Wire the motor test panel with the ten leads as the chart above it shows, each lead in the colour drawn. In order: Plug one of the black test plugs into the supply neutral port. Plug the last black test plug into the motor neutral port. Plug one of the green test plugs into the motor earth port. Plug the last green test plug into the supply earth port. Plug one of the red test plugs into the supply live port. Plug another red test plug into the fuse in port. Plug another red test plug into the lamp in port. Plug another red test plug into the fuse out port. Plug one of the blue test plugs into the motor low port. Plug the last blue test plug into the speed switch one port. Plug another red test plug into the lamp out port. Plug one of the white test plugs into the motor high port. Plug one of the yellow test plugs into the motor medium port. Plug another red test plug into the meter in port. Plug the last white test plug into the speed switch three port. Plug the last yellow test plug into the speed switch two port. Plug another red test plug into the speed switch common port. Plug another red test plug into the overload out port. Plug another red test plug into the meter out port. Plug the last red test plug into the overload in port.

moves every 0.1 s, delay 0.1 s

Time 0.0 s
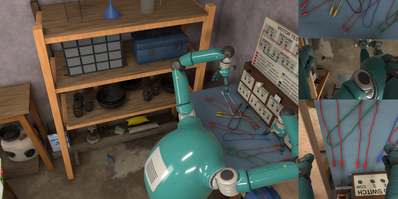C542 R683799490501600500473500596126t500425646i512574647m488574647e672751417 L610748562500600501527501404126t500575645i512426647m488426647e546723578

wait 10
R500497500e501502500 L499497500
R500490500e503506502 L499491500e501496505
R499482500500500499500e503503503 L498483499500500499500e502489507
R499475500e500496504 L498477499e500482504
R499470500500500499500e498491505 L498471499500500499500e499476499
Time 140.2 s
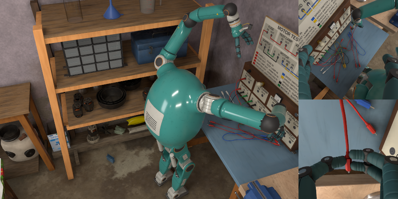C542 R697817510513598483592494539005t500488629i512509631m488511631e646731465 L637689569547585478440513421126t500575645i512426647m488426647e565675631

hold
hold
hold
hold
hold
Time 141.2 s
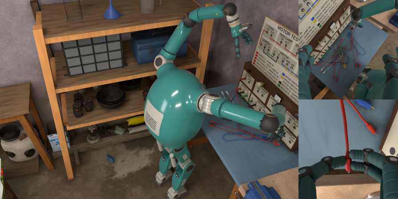C542 R695816510514598483592494539005t500488629i512509631m488511631e646731465 L635688568548585478440513421126t500575645i512426647m488426647e564674631

R487491529498492505500
R484490537495484509500
R483489545493479512500
R484488548491477514500
R484487550490476514500e532507549
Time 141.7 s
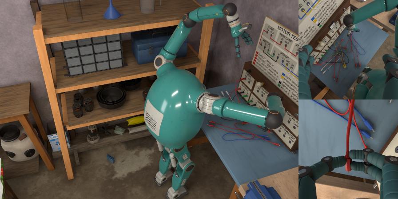C542 R687810531503597476577513563005t500488629i512509631m488511631e658734478 L635688568548585478440513421126t500575645i512426647m488426647e564674631

R484488550489475513500e530505556
R484488550488475511500
R484488550487476510500
R484487550486476508500e513494571
R484489550485475507500e504482577
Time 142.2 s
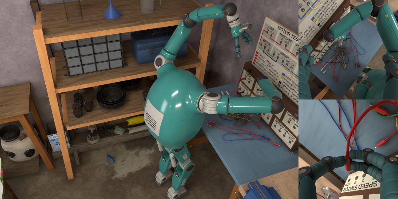C542 R679803557500589454537543583005t500488629i512509631m488511631e670736511 L635688568548585478440513421126t500575645i512426647m488426647e564675631

R484488550485476505500e495476580
R483489551484476504500e486476581
R486489551484476503500e476478581
R490489551484476501500e467481578
R498491550484475500500e460487573
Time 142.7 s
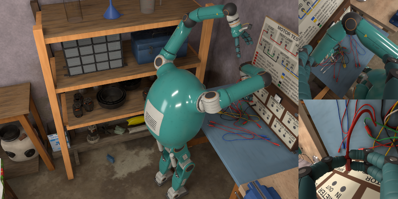C542 R672797581517574435501566575005t500488629i512509631m488511631e665726546 L635688568548585478440513421126t500575645i512426647m488426647e564674631

R507495547485476499500e458497565
R519500538487479497500t500516489i500487492m500485492e467508547
R525508526490483497500e481518530
R524512514495490498500
R520509507499496499500
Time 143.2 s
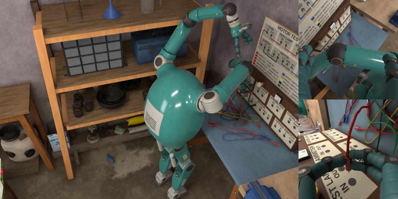C542 R682797601545556430479582553005t500488629i512509631m488511631e647729577 L635688568547585478440513421126t500575645i512426647m488426647e565675631

R511505503
hold
hold
hold
R504500501501500499500
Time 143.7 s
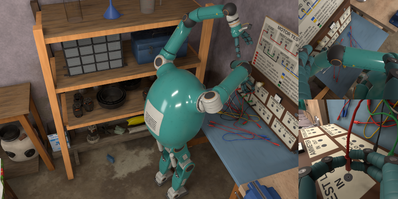C542 R684798602546556431479582552005t500488629i512509631m488511631e647731577 L635688568548585478440513421126t500575645i512426647m488426647e564674631

R507499503502501497500
R509500503
R509500503
R509500503
R508500503
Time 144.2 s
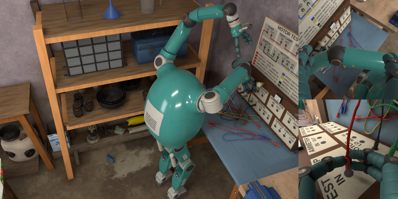C542 R688798603546556431481582554005t500488629i512509631m488511631e647732578 L635688568548585478440513421126t500575645i512426647m488426647e564674631

R506500502
hold
hold
R501500500
hold
R503500501
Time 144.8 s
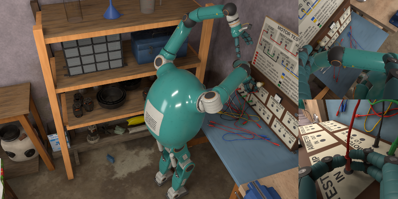C542 R690798604546556431481582554005t500488629i512509631m488511631e646734579 L635688568548585478440513421126t500575645i512426647m488426647e564674631

R504500501
hold
hold
hold
R501500500
hold
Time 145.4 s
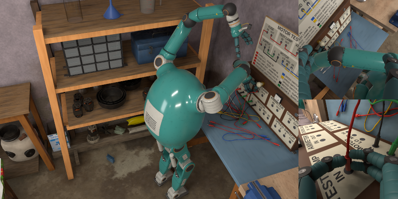C542 R690798604546556431481582554005t500488629i512509631m488511631e646734579 L635688568548585478440513421126t500575645i512426647m488426647e564674631

hold
hold
R500500500
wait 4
Rt500510493i500492495m500490494
Rt500500498i500502498m500500498
Rt500494501i500508500m500506500
Rt500493501i500509500m500507500
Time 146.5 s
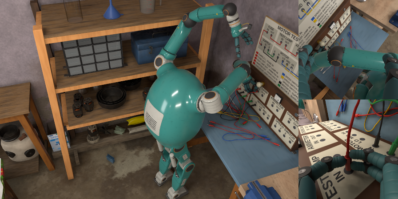C542 R690798604546556431481582554008t500486629i512512630m488512630e646734579 L635688568548585478440513421126t500575645i512426647m488426647e564674631

Rt500494501i500508501
Ri500503500
Rt500500499m500501500
Ri500499500
R501501500499500502500
R501501500498500503500
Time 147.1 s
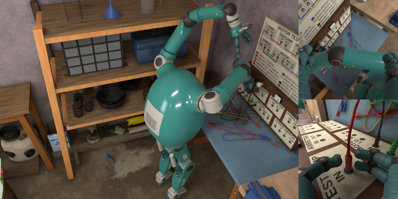C542 R690798604546556431481582554019t500481629i512518631m488518631e646734579 L635688568548585478440513421126t500575645i512426647m488426647e564674631

hold
R500500500
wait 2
Rt500504501i500495500m500495500
hold
Rt500504500i500495500m500495500
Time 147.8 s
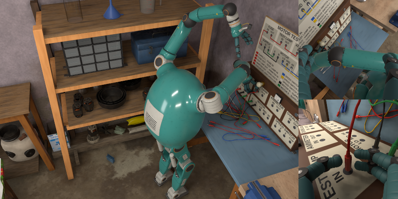C542 R690799604545556430479582553015t500483629i512515631m488516631e646735579 L635688568548585478440513421126t500575645i512426647m488426647e564674631

Rt500504500i500495500m500495500
Ri500495500m500495500
Rt500498500i500495500m500495500
Rt500502497i500497498m500497498
Rt500510493i500493495m500493495
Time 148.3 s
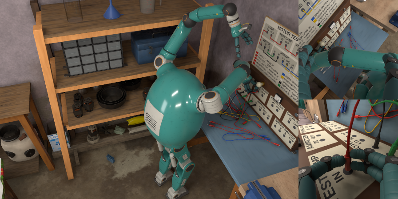C542 R690799604545556430479582553007t500485630i512510631m488510632e646735579 L635688568548585478440513421126t500575645i512426647m488426647e564674631

Rt500516490i500490493m500489493
Rt500515490i500490493m500489493
Rt500516490i500488493m500487493
L500500500
hold
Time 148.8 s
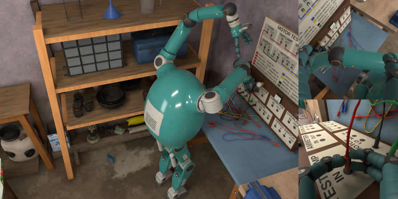C542 R690799604545556430479583553005t500487629i512509631m488510631e646735579 L635688568548585478440513421126t500575645i512426647m488426647e564674631

Rm500486492
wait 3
R501499501
R505499502
R509499503
R512500504
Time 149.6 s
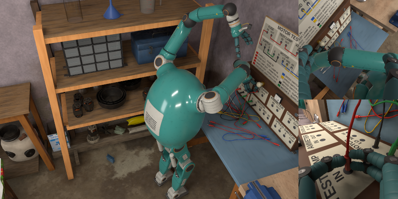C542 R690798604545556430479583552005t500487629i512509631m488510631e646736579 L635688568548585478440513421126t500575645i512426647m488426647e564674631

R513500504
R514500503
R513500503
hold
R511500502
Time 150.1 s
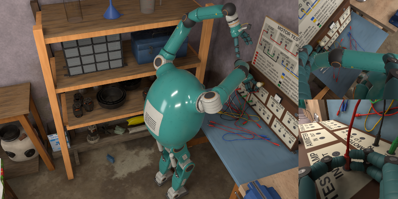C542 R692798605544556430479583552005t500487629i512509631m488510631e645738580 L634688568548585478440513421126t500575645i512426647m488426647e564674631

R507500501
R503500500
R502500499
hold
hold
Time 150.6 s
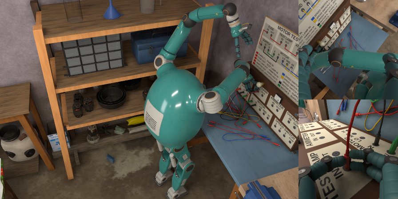C542 R692798605545556430479583552005t500487630i512509631m488510631e646737580 L635688568548585478440513421126t500575645i512426647m488426647e564674631

Rm500487492
R501500500t500508496i500494497m500493497
R500500499t500499500i500499500m500499500
Rt500498500i500502500m500502500
R499499500t500497500i500503500m500503500
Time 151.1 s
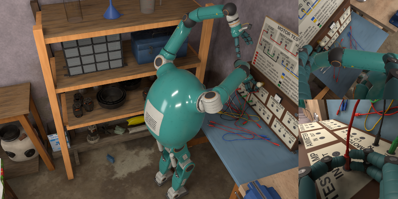C542 R692798605545556430479583552006t500486630i512510631m488510631e646736579 L635688568548585478440513421126t500575645i512426647m488426647e564674631

R492495503t500496500i500504500m500505500
R481492505502501501500t500495500i500507499m500506500
R469492497506505502500t500497500e503477491
R463493484510509503500i500504500e511468479
R465499468512512503500i500501500e520467464
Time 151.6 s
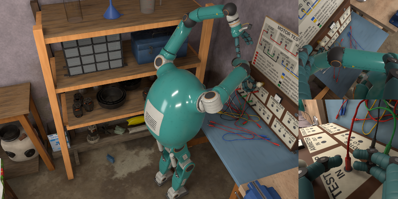C542 R682796604541560432481579558018t500481630i512517631m488517631e648727575 L635688568548585478440513421126t500575645i512426647m488426647e564674631

R471505457513513504500e526471453
R483510449514513503500e529476444
R496511446515513502500e527481438
R506512444515514502500e524488433
R513511445514514501500e518492430
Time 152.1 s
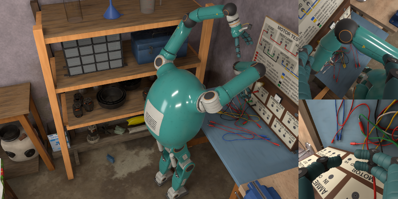C542 R672800580524578443493560579019t500481630i512518631m488517631e661715545 L635688568548585478440513421126t500575645i512426647m488426647e564674631

R516514446514513500500e513497430
R517514447514513500500e508501428
R517514447514512499500e502504427
R518512447514512498500e494504428
R518512446514512497500
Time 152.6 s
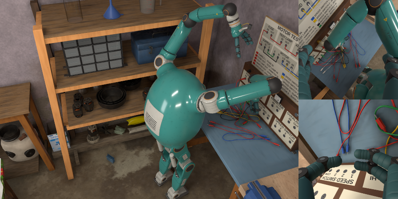C542 R680807552514591461513537592019t500481630i512518631m488517631e664716507 L635688568548585478440513421126t500575645i512426647m488426647e564675631

R519513447513512496500
R524513451513513495500
R530514455513513495500
R537515464513512494500
R542519473513512493500
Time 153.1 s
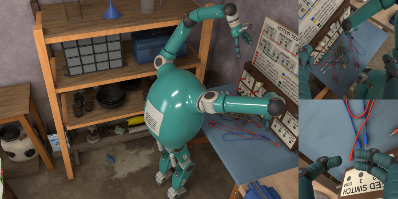C542 R693814526514597482537512592019t500481630i512518631m488517631e654723477 L635688568548585478440513421126t500575645i512426647m488426647e564675631

R538528485511511494500
R529536495508508495500
R519534502505505496500
R511525504
R505514503
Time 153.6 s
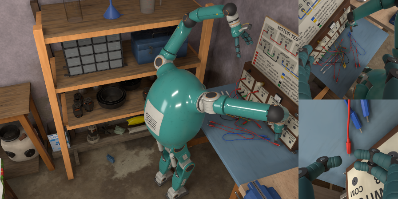C542 R709830521521598494551494586019t500481630i512518631m488517631e657729480 L635688568548585478440513421126t500575645i512426647m488426647e564675631

hold
hold
hold
R498509498
R497517497
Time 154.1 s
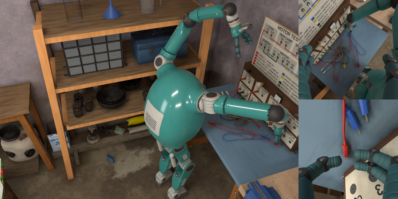C542 R710833522521598495550494586019t500481630i512518631m488517631e658730481 L635688568548585478440513421126t500575645i512426647m488426647e564674631

R498520498
R499517499
R500512500
R500508500
R500504500
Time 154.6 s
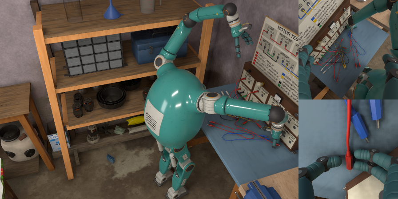C542 R709841521521598495550494586019t500481630i512518631m488517631e660733483 L635688568548585478440513421126t500575645i512426647m488426647e564675631

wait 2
Rt500506500i500495501m500495500
hold
R499502500500499500500m500495500
Rt500503500i500495501m500495500
Rt500498500i500495501m500495500
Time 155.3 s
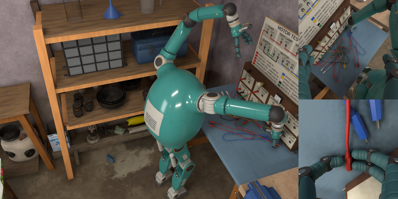C542 R709841521521598495550493586009t500486630i512513630m488513631e660734483 L635688568548585478440513421126t500575645i512426647m488426647e564675631

Rm500500499
Rt500502498i500499499m500497498
R499502498t500510494i500496497m500494496
Rt500515491i500491495m500489494
R500501499t500515491i500489495m500487493
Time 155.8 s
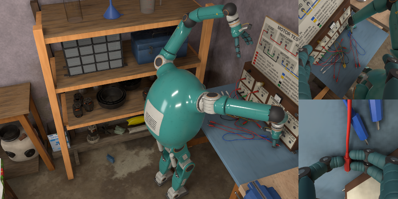C542 R709841521521598495550494587006t500487629i512510629m488510630e660734483 L635688568548585478440513421126t500575645i512426647m488426647e565675631

R499495499i500488494
R496486498t500515490m500486493
R494473498t500514491i500489494m500487493
R491461497501498500500t500511493i500492495m500489495
R485456499502496499500
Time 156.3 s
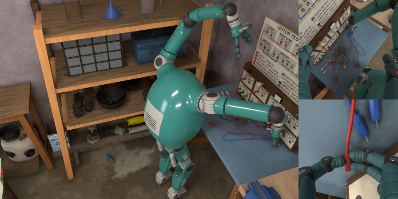C542 R707833520521598495549493587005t500488629i512509630m488510630e655730476 L635688568548585478440513421126t500575645i512426647m488426647e564675631

R478455502503493498500t500512493i500491495
R470462509504491498500t500514491i500490494m500487493
R463475518504490498500t500515490i500488493m500486492
R462485529504490499500t500516489m500485492
R467489539504490499500
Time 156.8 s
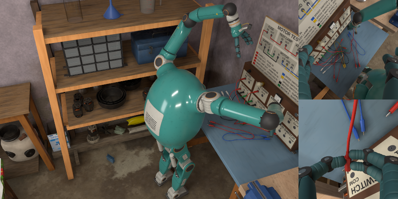C542 R692814526525597505536486592004t500488629i512509630m488510631e644727464 L635688568548585478440513421126t500575645i512426647m488426647e564675631

R474490545505490499500t500515490m500486492e510493513
R479491549505490499500t500512493i500491495m500489494e517491521
R483490550505491499500e519490525
R484490550505490499500
R485490550505490499500
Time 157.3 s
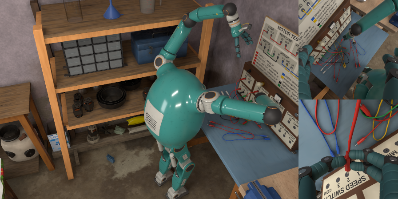C542 R680809551526595518518477596004t500488629i512509631m488510631e652722475 L635688568548585478440513421126t500575645i512426647m488426647e564674631

R484490550505490499500
R484490550506490499500
R484490550506490500500e514490535
R484490551505490500500e514492538
R484489550505490500500e512495537
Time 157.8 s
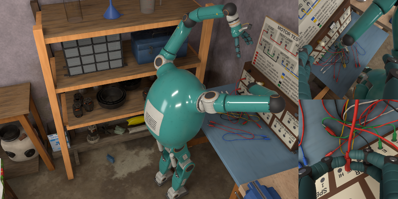C542 R671803578522592531500468595004t500488629i512509631m488510631e661718494 L635688568548585478440513421126t500575645i512426647m488426647e564674631

R485490549505491500500e510496537
R485489550506491500500e508496536
R487490551506490500500e506497537
R490490551506490501500e505499537
R498490551505490501500
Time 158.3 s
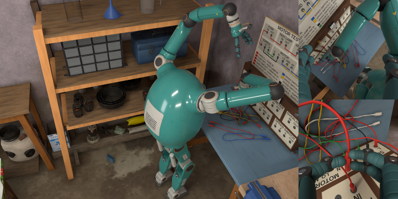C542 R663798606516589543483459590004t500488629i512509631m488510631e665716515 L635688568548585478440513421126t500575645i512426647m488426647e564674631

R508493550505490501500
R519496544506491501500
R528504532505492501500t500513492i500490494m500488494
R529509521503495501500t500514491i500489493m500487493
R524510511502498500500t500516489i500488492m500486492e503513508
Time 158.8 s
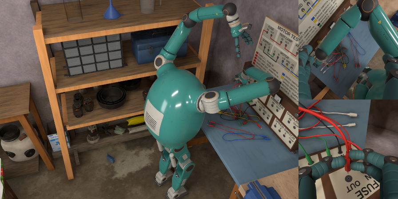C542 R672796628506585552470452583004t500488630i512509631m488510631e668725528 L635688568548585478440513421126t500575645i512426647m488426647e565675631

R515507505t500515490i500488493
Rt500512492i500491494m500489494
hold
hold
hold
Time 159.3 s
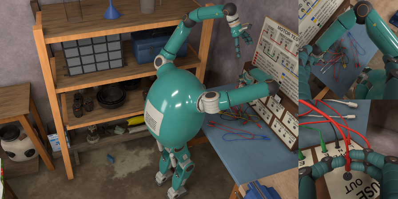C542 R677799631506585553470451582004t500488629i512509631m488510631e668726529 L635688568548585478440513421126t500575645i512426647m488426647e564674631

R502499500500499501500
R504499500500498501500
R506500500
R507500501
R507500502
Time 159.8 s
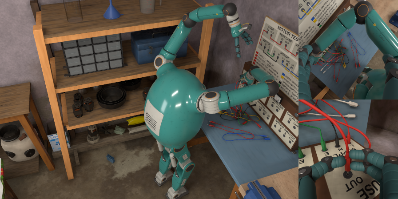C542 R679799630504585553469451581004t500488629i512509631m488510631e669728528 L635688568548585478440513421126t500575645i512426647m488426647e564674631

R507500503
R509499503t500513492i500490494m500488493
R511499503500500500500t500514491i500489494m500487493
R512500504t500516490i500488493m500486492
R514499504t500516489i500487492m500485492
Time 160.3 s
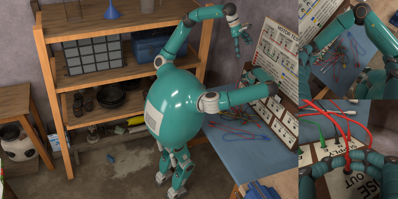C542 R681799632503585553469451581004t500488630i512509631m488510631e669730530 L634688568548585478440513421126t500575645i512426647m488426647e564674631

R515499504
R514499503
R514499503
hold
R509499502
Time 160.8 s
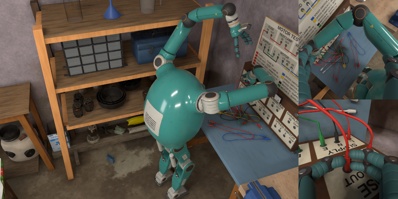C542 R683799632503585552468451581004t500488630i512509631m488510631e669731531 L634688568548585478440513421126t500575645i512426647m488426647e564674631

R505499500
R504499500
hold
hold
R503499500
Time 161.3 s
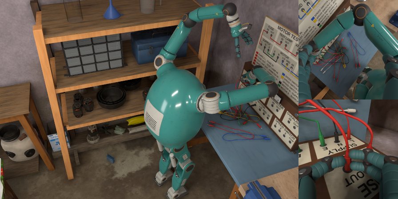C542 R683799632504585553469451581004t500488630i512509631m488510631e669731530 L635688568548585478440513421126t500575645i512426647m488426647e564674631

R501499499t500511492i500492494m500490494
Rt500501498i500501498m500500498
R500498499t500494501i500508500m500507500e499495500
R495493494t500493501i500509500m500508500
R488488487499501500500t500493501i500508500m500507500
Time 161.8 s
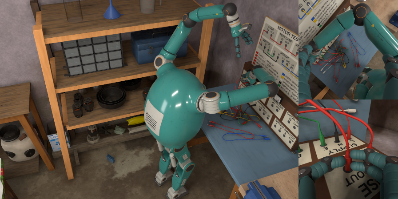C542 R683799632504585553469451581008t500487629i512512630m488511630e669730530 L635688568548585478440513421126t500575645i512426647m488426647e564674631

R480487477497503499500t500497499i500503500m500503500
R472490469495506499500t500500499
R468497462494507499500e492476476
R470504457494507499500e492481475
R479509453494508499500e493488473
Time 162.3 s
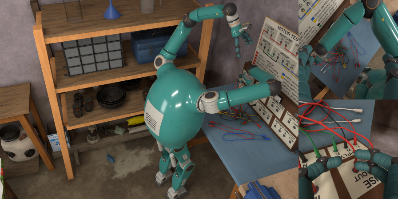C542 R669794616510588547475457587019t500481629i512518630m488518631e666718517 L635688568548585478440513421126t500575645i512426647m488426647e564674631

R490512450493508499500
R502514449493508499500
R510514450493507499500
R514515450493507500500
R515515451493508500500e491503468
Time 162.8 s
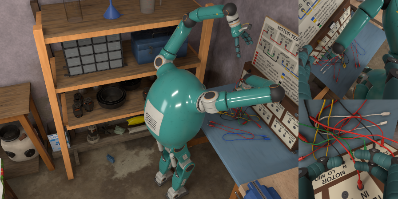C542 R667800592517592536486466593019t500481629i512518630m488518631e663717502 L635688568548585478440513421126t500575645i512426647m488426647e564674631

R516515450493508500500
R516514451493508500500
R516515450493508500500
R517514451493508500500
R520514452493507500500
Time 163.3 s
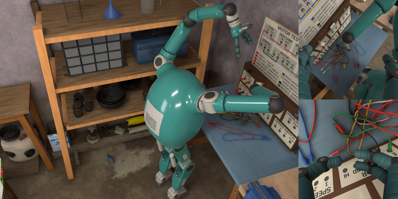C542 R677808562522596520501479598019t500481629i512518630m488518631e656722481 L635688568548585478440513421126t500575645i512426647m488426647e564674631

R524515455494507500500
R530516461494508501500e495504490
R534520467493508501500e503503503
R527529480494507501500
R516538489495506501500
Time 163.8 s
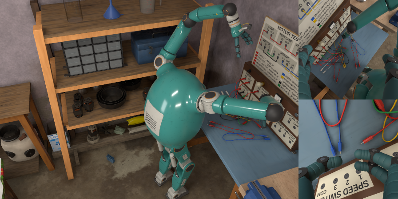C542 R690816542522597507514489598019t500481629i512518630m488518631e654724477 L635688568548585478440513421126t500575645i512426647m488426647e564674631

R507535496
R502527499
R500514500500500499500
R500504500
hold
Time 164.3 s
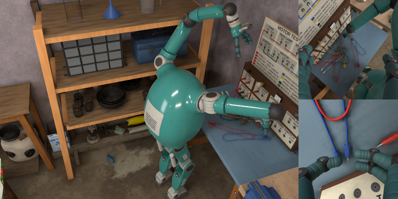C542 R694832539522598502519494598019t500481629i512518630m488518631e659729483 L635688568548585478440513421126t500575645i512426647m488426647e564674631

hold
R500509502500502500500
R501518503500504500500
R501518503
R501513502e505503508
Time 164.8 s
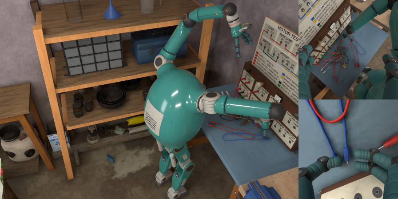C542 R694837540522598501522494597019t500481629i512518630m488518631e662732486 L635688568548585478440513421126t500575645i512426647m488426647e564674631

R501507504501497500500
R502504507500493500500
R502503509500489500500
R502504510500487500500
R502503509500487500500
